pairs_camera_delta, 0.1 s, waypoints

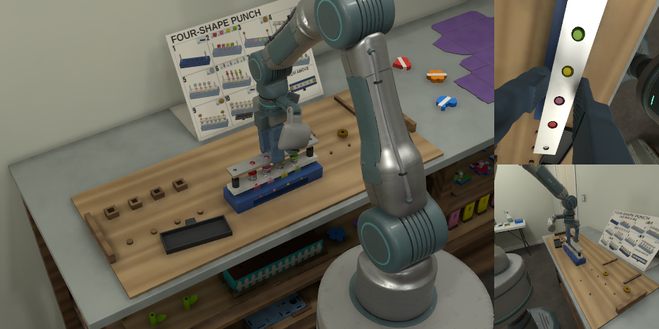R 72 -19 1650, 8 81 58, 51 47 -72, 33. Base. Camera 1174, -4 -76 -65

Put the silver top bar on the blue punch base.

position x=+2 y=+3 z=+2 rotation rx=-0.3 ry=+0.2 rz=-0.1 grip=-32 | base forward=+0 left=+0 turn_left=+0.0
